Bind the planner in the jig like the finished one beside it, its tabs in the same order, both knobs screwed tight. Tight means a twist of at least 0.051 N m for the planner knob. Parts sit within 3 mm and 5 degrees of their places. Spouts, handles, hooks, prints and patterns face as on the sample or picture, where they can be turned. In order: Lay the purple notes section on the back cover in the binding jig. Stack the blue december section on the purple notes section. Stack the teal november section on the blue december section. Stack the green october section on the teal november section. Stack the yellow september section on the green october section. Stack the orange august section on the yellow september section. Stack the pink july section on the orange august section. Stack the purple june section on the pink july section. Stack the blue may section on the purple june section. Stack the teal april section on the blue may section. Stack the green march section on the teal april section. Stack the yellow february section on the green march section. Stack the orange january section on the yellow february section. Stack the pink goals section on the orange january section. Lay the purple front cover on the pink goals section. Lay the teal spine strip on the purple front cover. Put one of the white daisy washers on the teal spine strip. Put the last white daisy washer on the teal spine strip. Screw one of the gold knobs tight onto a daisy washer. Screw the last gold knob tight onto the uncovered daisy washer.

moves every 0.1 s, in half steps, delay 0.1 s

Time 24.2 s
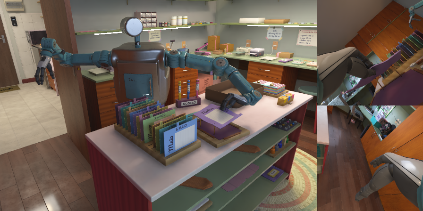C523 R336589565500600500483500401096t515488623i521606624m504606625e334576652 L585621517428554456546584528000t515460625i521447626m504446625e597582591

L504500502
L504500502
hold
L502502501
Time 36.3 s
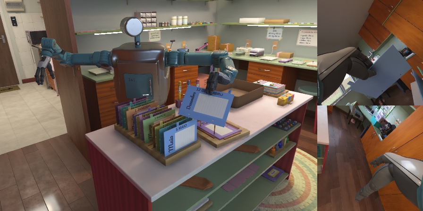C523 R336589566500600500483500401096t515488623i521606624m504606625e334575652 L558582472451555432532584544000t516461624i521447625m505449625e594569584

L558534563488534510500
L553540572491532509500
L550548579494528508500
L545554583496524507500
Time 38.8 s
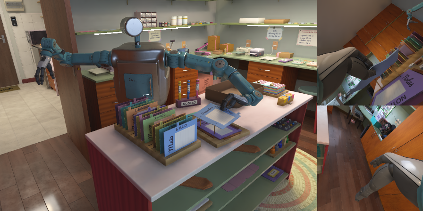C523 R336589565500600500483500401096t515488623i521606624m504606625e334575652 L585621517426554460548584526000t515461624i521447625m504448625e594583586

L503500499500504500500
L504500502
hold
L504500502
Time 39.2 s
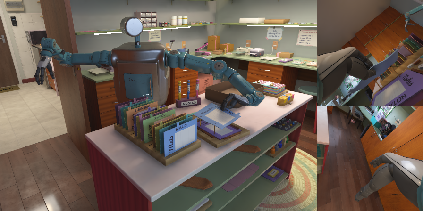C523 R336589565500600500483500401096t515488623i521606624m504606625e334575652 L585621517425554462548584525000t515461624i521447625m504449625e593585584

L505500503
hold
L502502501
L502506501
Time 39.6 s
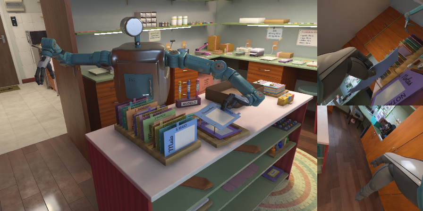C523 R336589565500600500483500401096t515488623i521606624m504606625e334575652 L586621517425554462548584525000t515461624i521447625m504448625e593585584

L502510501501500498500
L500514500503500495500
L498524499509500487500
L496536498513500479500
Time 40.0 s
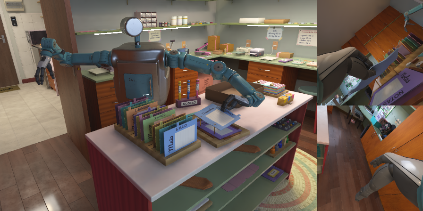C523 R336589565500600500483500401096t515488623i521606624m504606625e334575652 L586625517428559463552581527000t515461624i521447625m504448625e593585584

L495548497514500476500
L495554497517500475500
L497548496514500478500
L499534497508500484500
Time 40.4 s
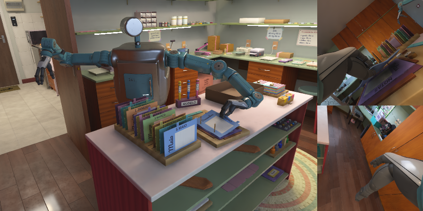C523 R336589565500600500483500401096t515488623i521606624m504606625e334575652 L585635517438573470564569535000t515461624i521447625m504448625e593584584

L498518499505500491500
hold
L500500500
hold
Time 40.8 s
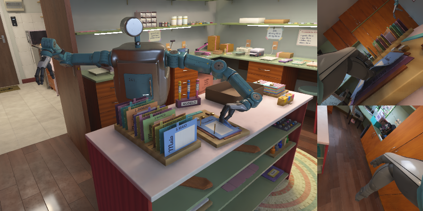C523 R336589565500600500483500401096t515488623i521606624m504606625e334575652 L585638517443577472568564536000t515461624i521447625m504448625e593584584

Lt499492498i500504499m500503499
Lt500497499i500501499m500501499
Lt500501500i500499500m500499500
Li500498500
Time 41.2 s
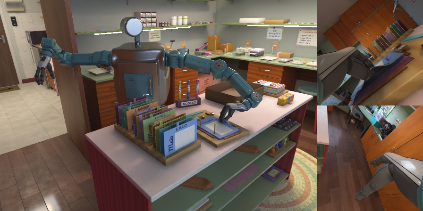C523 R336589566500600500483500401096t515488623i521606624m504606625e334575652 L585638517443577472568564536000t515463624i521447625m504448625e593584584

Lt500501499i500497500m500498500
Lt500501499i500497500m500497500
Lt500504499i500495500m500492500
Lt500505500i500495500m500492500
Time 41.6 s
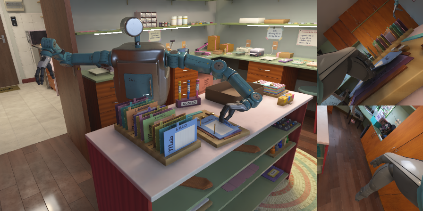C523 R336589566500600500483500401096t515488623i521606624m504606625e334575652 L585638517443577472568564537004t515465624i521444625m504446625e593584584

Li500496501m500494501
hold
Li500499501
hold
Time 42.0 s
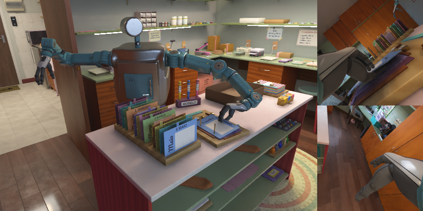C523 R336589565500600500483500401096t515488623i521606624m504606625e334575652 L585638517442577472568564536015t515469624i521440626m504439625e593584584

L502498501
L511496505
L521496513
L530494520
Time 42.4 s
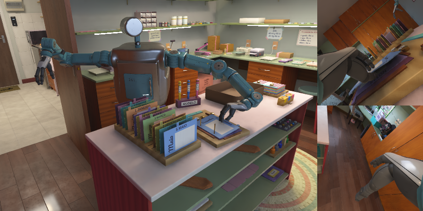C523 R336589565500600500483500401096t515488623i521606624m504606625e334575652 L587637518443577472568564536015t515469624i521439626m504439626e593584584

L536492523500498500500
L523492516500492500500t500499501
L504492506499486502500t500498501
L487488495498476504500
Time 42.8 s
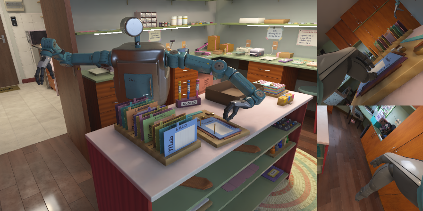C523 R336589565500600500483500401096t515488623i521606624m504606625e334575652 L592636521444576468565564540014t515469625i521439626m504439626e596583588

L476484490498468504500t500499500
L467482486499464502500
L465480480498462499500
L464478473498460499500
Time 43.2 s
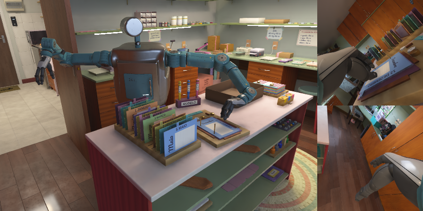C523 R336589566500600500483500401096t515488623i521606624m504606625e334575652 L586632517453575454552566555013t515468625i521439626m504439626e601576606

L463476468501460498500
L461476462504462497500
L459474457504462497500
L457470452506462496500
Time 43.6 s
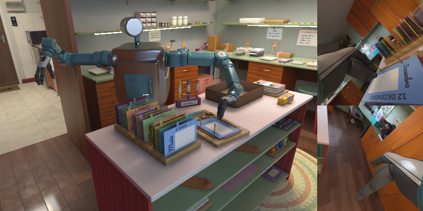C523 R336589566500600500483500401096t515488623i521606624m504606625e334575652 L578627509469577444535564568013t515468625i521439626m504439626e602575615

L456468449510462494500
L455464448513462493500
L451460446514464494500
L451454446515466496500
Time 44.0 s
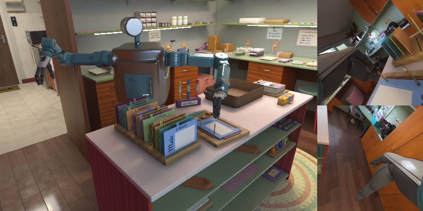C523 R336589566500600500483500401096t515488623i521606624m504606625e334575652 L569620498487583446517556581013t515468625i521439626m504439626e602578610

L451452446515464496500
L447452449517464497500
L442454451517466497500
L438458453518466500500
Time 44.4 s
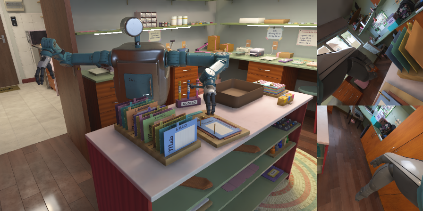C523 R336589565500600500483500401096t515488623i521606624m504606625e334575652 L557610487501589455496545589013t515468625i521439626m504439626e597570591

L434460453520466501500e439450395
L432466452521466504500
L430472453521466504500
L427476454518468505500
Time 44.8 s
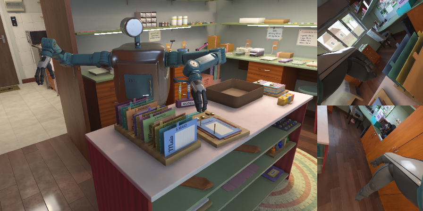C523 R336589565500600500483500401096t515488623i521606624m504606625e334576652 L543602477509595471472531591013t515468625i521439626m504439626e582559569

L424482455518468505500
L424488455517468506500
L426494460516468508500
L440506472512470508500
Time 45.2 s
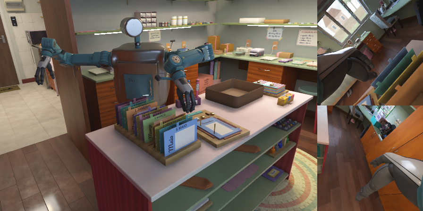C523 R336589565500600500483500401096t515488623i521606624m504606625e334575652 L527600469509599486449517585013t515468625i521439626m504439626e559554553

L454518484506474505500
L472534493504482502500e451508482
L486550497502490501500
L496558498
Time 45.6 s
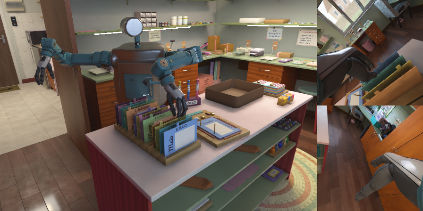C523 R336589565500600500483500401096t515488623i521606624m504606625e334575652 L520607467508599491437512577013t515468625i521439626m504439626e547556548

L501560498
L502542496
L504526497
L503512499
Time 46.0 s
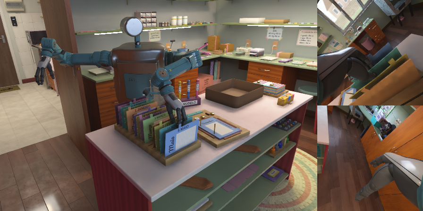C523 R336589566500600500483500401096t515488623i521606624m504606625e334575652 L520616466508599491437512577013t515468625i521439626m504439626e547561547

hold
hold
hold
Lt500494500i500506500m500506500
hold
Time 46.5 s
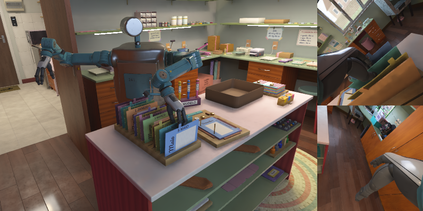C523 R336589565500600500483500401096t515488623i521606624m504606625e334575653 L520617466508599491437512577013t515468625i521439626m504439626e547562547

Lt500494500i500507500m500506500
Lt500494499i500507499m500506499
L500492500t500494500m500505500
L500478500t500496498m500501499
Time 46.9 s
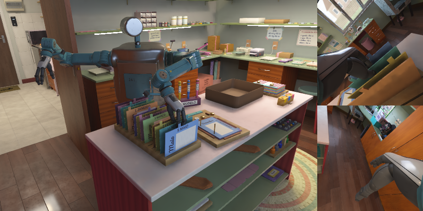C523 R336589565500600500483500401096t515488623i521606624m504606625e334575652 L520617466508599491437512577000t515462625i521447626m504446626e547561547

L500452500t501491497i500505498m500501499
L500422500t501487494i499508496m500503497e496464504
L500402500t501488495e493450510
L500392500t501488496i499509497m501505498
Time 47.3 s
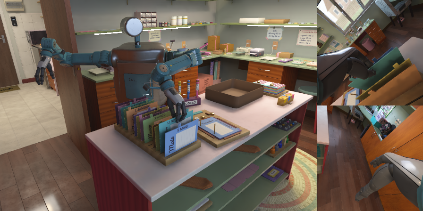C523 R336589565500600500483500401096t515488623i521606624m504606625e334575652 L520604466508599491437512577000t515460624i521447625m504446625e546554548

L500390500
L500392500m501504499
L504406497498502499500
L508426493496506496500
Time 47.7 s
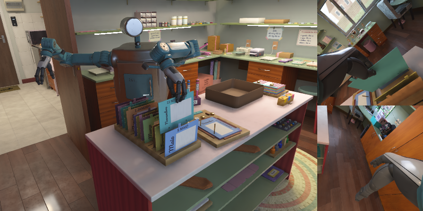C523 R336589565500600500483500401096t515488623i521606624m504606625e334575652 L520581466507599491437512577000t515461624i521448626m505447625e543546550

L516448486490512493500
L526464480485520490500e530484515
L535478475481526488500
L540484473479528487500
